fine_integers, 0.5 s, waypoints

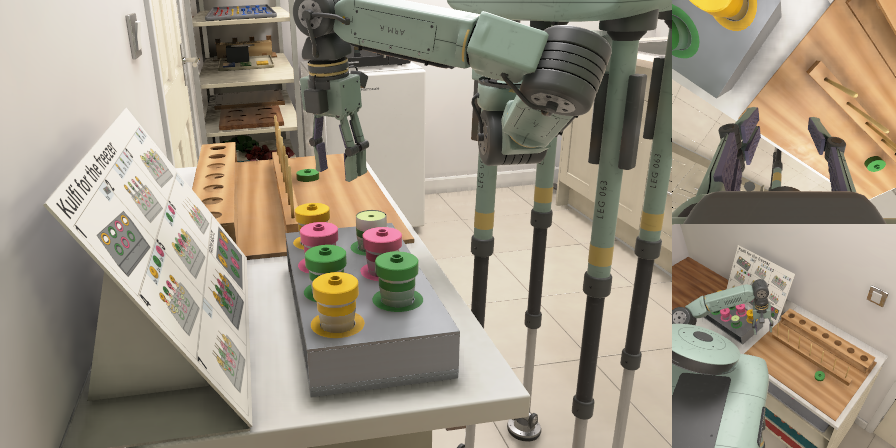R 574 -104 998, -8 -1 -100, 15 -99 0, 63. Base. Camera 1230 656 1296, -60 -71 -37, -75 66 -4
57360,-10358,99827,31233,2284,-1265,6274,0,0,0

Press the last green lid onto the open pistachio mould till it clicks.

47624,-27740,97173,31335,-299,-584,6273,-2,-13,-3
